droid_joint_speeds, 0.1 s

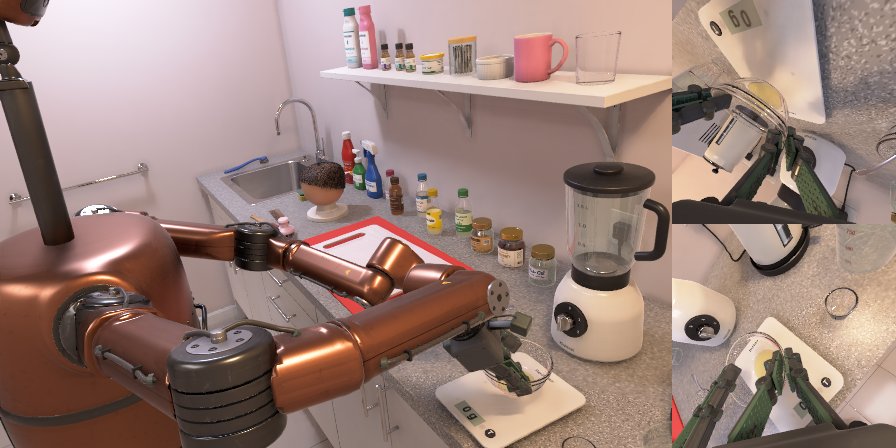R joints 79 97 -81 94 -91 50 60, 637 -510 94, 53 -8 -84, -57 -77 -29, 6. L joints 88 -9 -66 50 43 -43 60, 708 -413 89, 53 -61 -59, 56 77 -29, 6. Torso joints 372. Camera 133 -1001 702, 37 84 -39, 88 -45 -14

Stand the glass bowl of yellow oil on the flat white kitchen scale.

[0.00, 0.00, 0.00, 0.00, 0.00, 0.00, 0.00, 1.00, 0.00, -0.01, 0.00, 0.00, -0.01, 0.00, 0.01, 1.00, 0.000]
